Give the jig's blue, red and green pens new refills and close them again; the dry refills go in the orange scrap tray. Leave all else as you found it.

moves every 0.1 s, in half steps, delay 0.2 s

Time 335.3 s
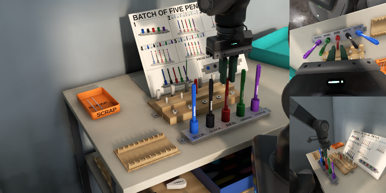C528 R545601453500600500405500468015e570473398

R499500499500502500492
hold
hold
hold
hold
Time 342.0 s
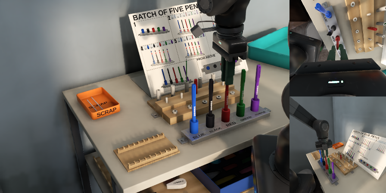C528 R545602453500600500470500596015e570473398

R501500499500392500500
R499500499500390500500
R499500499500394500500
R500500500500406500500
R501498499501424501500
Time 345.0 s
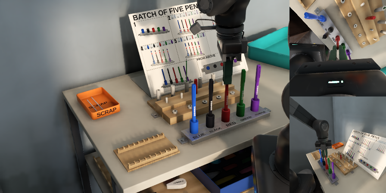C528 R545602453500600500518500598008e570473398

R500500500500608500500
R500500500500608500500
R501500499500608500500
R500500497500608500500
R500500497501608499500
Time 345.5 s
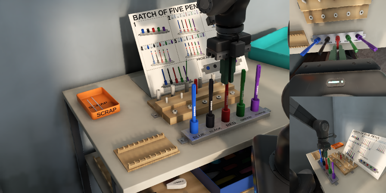C528 R545602453500600500594500535008e570473398

R500500500501608499500
R500500500500610500500
R500500500501610501500
R501500499501608501500
R500500497500608500500
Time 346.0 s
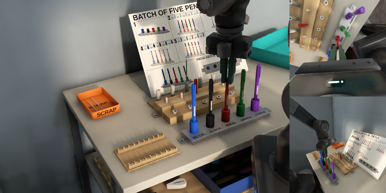C528 R545602453501600500577499437008e570473398

R499500499500608500500
R499502499500606500500
R501502499500594500500
R501500499500576500500
R499500499500544500500
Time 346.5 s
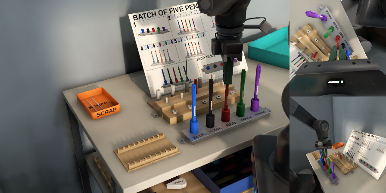C528 R545602453500600500486500401007e570473398

hold
hold
hold
R500500500500500500513
hold
hold
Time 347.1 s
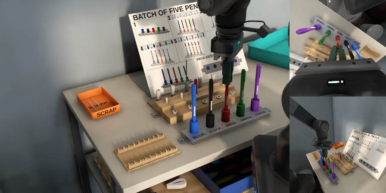C528 R545602453500600500452500413007e570473398

hold
hold
hold
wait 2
R501480499
R499462501501496499500
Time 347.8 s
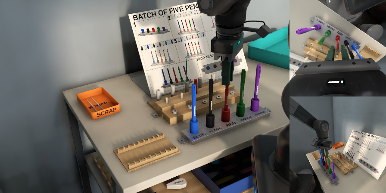C528 R545602453500600500451500413020e570473398

R491464514501474499500
R484478532500452500500
R472502557499436501500
R461520575500428500500
R458530584500424500500
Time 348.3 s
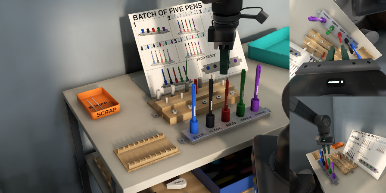C528 R543595458500600500475500403020e572473396

R458530587500422500500
R458534584500420500500
R463540577501420501500
R473552553501426501500
R485558528503436500500
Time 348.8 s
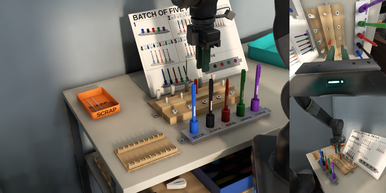C528 R531604482500600499547499412020e556479419

R494552511503462500500
R499540501
R501530499500498500500
R503524497
R501512499
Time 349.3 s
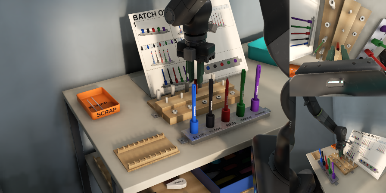C528 R528617488501600500577500436020e547486433

R500502497
hold
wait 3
R503498497
hold
hold
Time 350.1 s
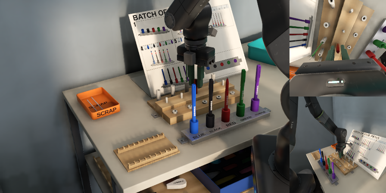C528 R528620488501600500577500436020e545488435

hold
R500500497500500500480
hold
R500498497
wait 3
R501488499
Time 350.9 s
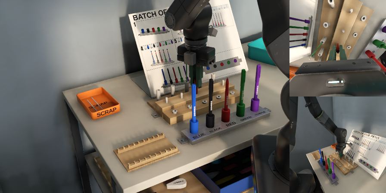C528 R528620488501600500577499436010e546487435

R500468497
R502444493501488501500
R506424489501466501500
R513418476500448500500
R519420459499438499500
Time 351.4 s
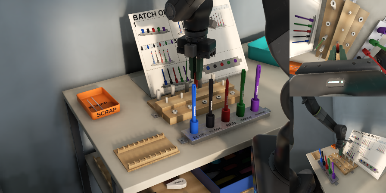C528 R528611487500600501581500442010e549484430

R527432441499438499500
R533448427500440500500
R537458420500444500500
R540464418499446499500
R537468420499448499500
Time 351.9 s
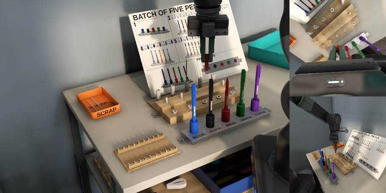C528 R535593473500600501600500495010e562475410

R533472427499452499500
R528482443499460499500
R518500464499470501500
R508508482499480501500
hold
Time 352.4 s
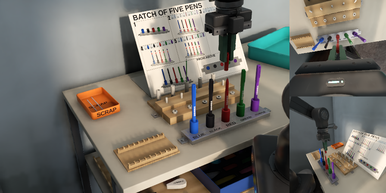C528 R545586454500600501592500538010e578473389

hold
hold
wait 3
R499502501
hold
hold
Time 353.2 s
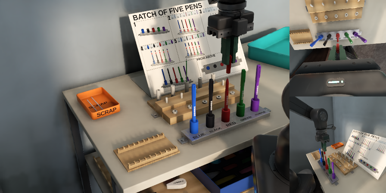C528 R545587453500600500590500544010e579473387

hold
R499510499
R500522500
R500536500
R499546499
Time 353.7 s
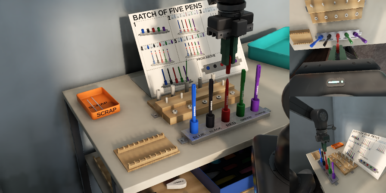C528 R545588453500600500590500544010e578473388

R499546499
R499540499
R500528500
R501516499
R501508499
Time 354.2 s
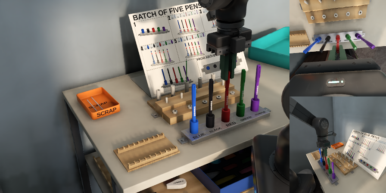C528 R545599453500600500590500544010e572473396

R499506499
hold
hold
R499500499
R499496499
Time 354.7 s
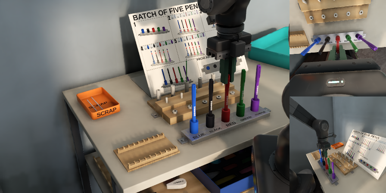C528 R545601453500600500590500544010e570473398

hold
R500496500500500500500
hold
hold
hold
R500496497500500500512
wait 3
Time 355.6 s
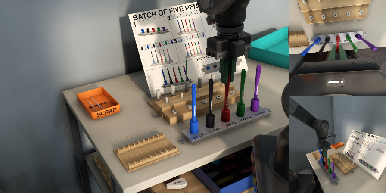C528 R545601453500600500590500544010e570473398

hold
hold
R500486500
R500462500
R513452505
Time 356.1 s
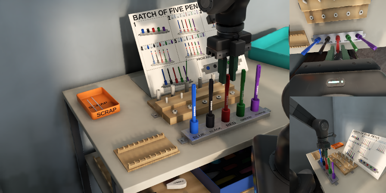C528 R545601453500600500590500544022e571473397

R538458517
R553480524
R555510525
R541530519
R520536509
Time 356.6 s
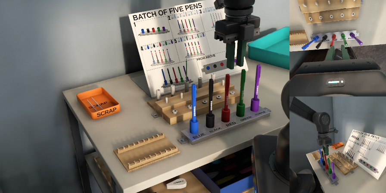C528 R552591456500600500590500544022e577473391

R504534502
R499530499
R499520499
hold
hold
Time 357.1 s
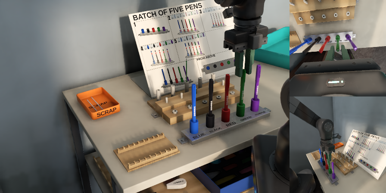C528 R557600459500600500590500544022e572473399

hold
R500500500500500500478
hold
hold
hold
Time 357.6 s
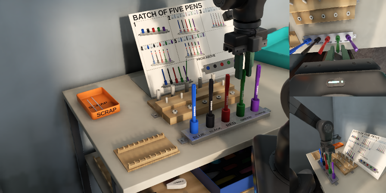C528 R557601459500600500590500544022e572473400

hold
hold
R500492497
R500480497
R499460499
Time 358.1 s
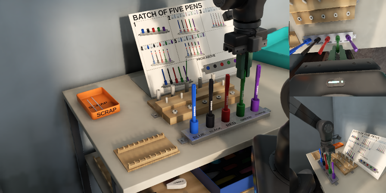C528 R557601459500600500590500544010e572473400

R499440499
R496444507500508500500
R490470518500524500500
R481502538499540499500
R470524559500554500500
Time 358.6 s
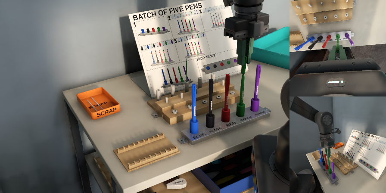C528 R557590460500600500591500542010e577473391

R464536573500562500500
R463538577500564500500
R463538577503564500500
R461538575503564500500
R466542568501564501500
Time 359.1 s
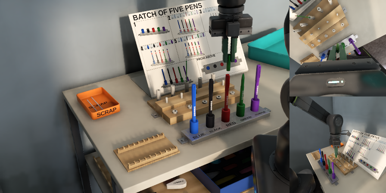C528 R549596476500600499600499492010e566475410

R472550557501564501500
R481550538503554500500
R490542518503540500500
R497526503501524501500
R501510499
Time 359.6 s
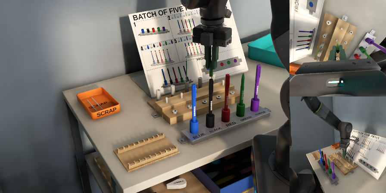C528 R541608493500600500578499438010e555483431

hold
hold
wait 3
R502498496
hold
hold
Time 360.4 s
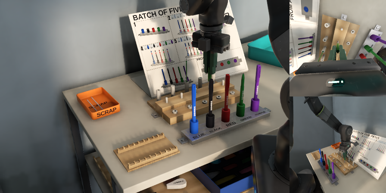C528 R540612494500600500571500430010e554484433

hold
R501510499
R500520497
R499524499
R499522499
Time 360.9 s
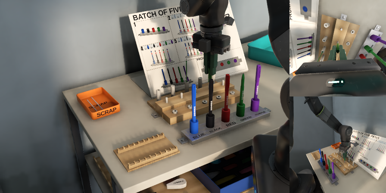C528 R541614494500600500571500430010e554485434

R501522499
R501520499
R500512497
hold
hold
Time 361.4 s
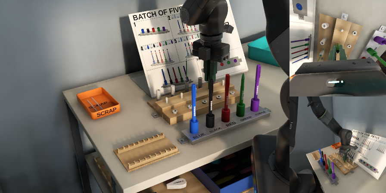C528 R541620494500600500571500430010e552487438

R501500499500500500510
hold
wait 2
R499494499
R499472499
R502448496500506500500
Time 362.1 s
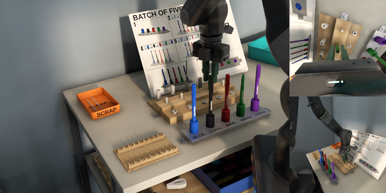C528 R541620494500600500571500430020e551488439

R507430485500538500500
R515426469500572500500
R527438444500584500500
R536456425500586500500
R540466415500586500500
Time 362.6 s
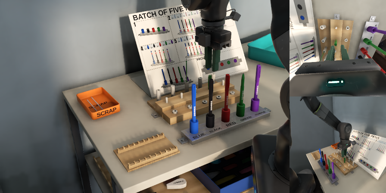C528 R542606491500600500549500413020e557481427

R542468413499584499500
R540470415499580499500
R537476420500576500500
R528494440500570500500
R518514461499558499500
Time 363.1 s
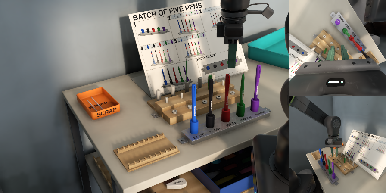C528 R553596469500600500471500404020e570474403

R508532482499534499500
R503540494
R500526500
R500508500
hold
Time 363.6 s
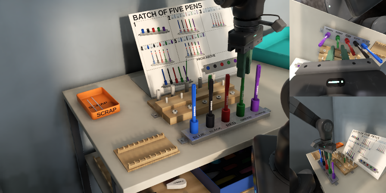C528 R558600459500600500434500425020e572473399

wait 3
R499500499
R497500500
hold
R500500500
hold
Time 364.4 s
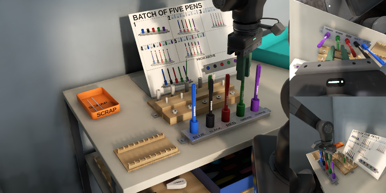C528 R557602459501600500434500425020e571473400

hold
R499500499500500500487
hold
hold
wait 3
R501500499500482500500
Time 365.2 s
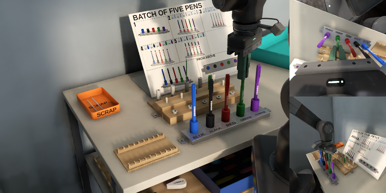C528 R557602459500600500434500425008e571473400

R501500499500450500497
R499500499500422500500
R499500499500404500500
R500500497500396500500
R500500497500392500500
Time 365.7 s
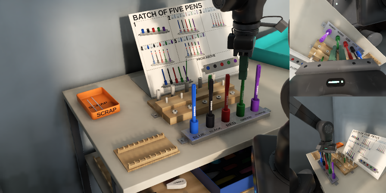C528 R557602459500600500473500404008e571473400

R499500499500392500500
R499500499500392500500
R501500499500392500500
R501500499500392500500
R501500499499392499500
